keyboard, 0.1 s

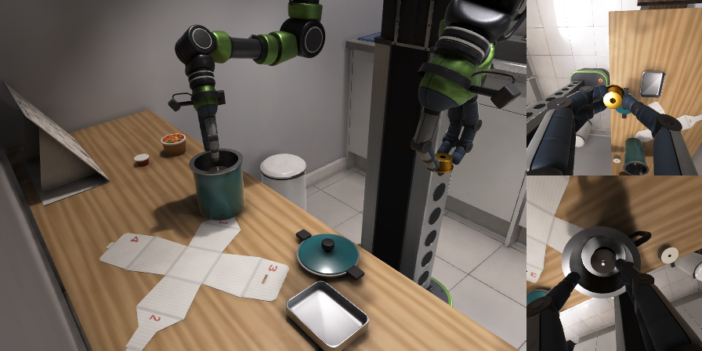R -159 437 905, -1 100 4, -25 -4 97, 54, tips 0 -58 146, 12 10 155, -12 16 156. L 243 298 526, 8 100 5, -85 10 -52, 18, tips 0 18 145, 12 -18 146, -12 -17 146. Base. Camera 1440, -4 51 86, 100 7 0

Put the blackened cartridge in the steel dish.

R> f4 x1 L> x15
